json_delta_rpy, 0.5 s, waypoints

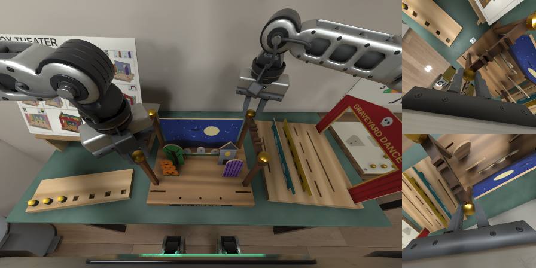R 438 -149 219, 0 0 -100, 30 95 0, 26. L 293 151 220, 0 0 -100, 56 -83 0, 26. Base. Head 0 52. Camera 115 0 529, 61 0 -79, 0 -100 0

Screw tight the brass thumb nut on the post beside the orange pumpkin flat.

{"right": {"position": {"x": -0.3, "y": -0.2, "z": 0.8}, "rotation": {"roll": 0.0, "pitch": -0.2, "yaw": -64.1}, "grip": 0.15}, "left": {"position": {"x": 0.6, "y": 0.4, "z": 0.5}, "rotation": {"roll": 0.0, "pitch": 0.0, "yaw": -64.1}, "grip": 0.15}, "base": {"forward": 0.0, "left": 0.1, "turn_left": 0.0}, "head": {"pan": 0.0, "tilt": -0.1}}
